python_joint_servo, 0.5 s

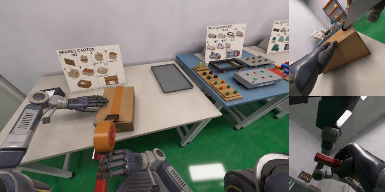R joints -3 -19 -30 97 122 -80 -113, 160 132 886, -19 98 1, -3 -2 100, 17, tips 15 28 125, 21 59 125, 4 61 125, -12 63 121, -27 63 110. L joints 71 57 -70 76 111 -87 -81, 466 272 817, 11 -37 -92, -17 91 -39, 30, tips 56 -103 74, 27 -144 96, 4 -154 101, -18 -144 98, -40 -123 85. Torso joints 459. Base. Head -3 47. Camera 110 -4 1320, 68 -4 -73, -5 -100 0
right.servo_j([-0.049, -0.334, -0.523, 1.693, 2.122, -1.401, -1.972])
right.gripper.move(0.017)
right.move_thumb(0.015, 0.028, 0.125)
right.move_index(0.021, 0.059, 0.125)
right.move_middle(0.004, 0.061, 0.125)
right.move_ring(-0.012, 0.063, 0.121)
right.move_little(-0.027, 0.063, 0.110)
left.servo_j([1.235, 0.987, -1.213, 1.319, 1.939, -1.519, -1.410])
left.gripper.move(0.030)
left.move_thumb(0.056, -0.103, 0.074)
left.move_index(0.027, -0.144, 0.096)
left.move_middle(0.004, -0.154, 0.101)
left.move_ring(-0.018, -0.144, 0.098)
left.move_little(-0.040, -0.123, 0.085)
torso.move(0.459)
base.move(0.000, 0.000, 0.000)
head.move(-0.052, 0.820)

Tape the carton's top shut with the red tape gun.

right.servo_j([-0.050, -0.223, -0.509, 1.497, 2.028, -1.588, -2.284])
right.gripper.move(0.002)
right.move_thumb(0.026, 0.062, 0.111)
right.move_index(0.020, 0.047, 0.121)
right.move_middle(0.004, 0.055, 0.123)
right.move_ring(-0.012, 0.058, 0.120)
right.move_little(-0.029, 0.055, 0.108)
left.servo_j([1.230, 0.995, -1.229, 1.322, 1.908, -1.513, -1.400])
left.gripper.move(0.015)
left.move_thumb(0.056, -0.104, 0.074)
left.move_index(0.027, -0.138, 0.103)
left.move_middle(0.005, -0.144, 0.111)
left.move_ring(-0.017, -0.141, 0.102)
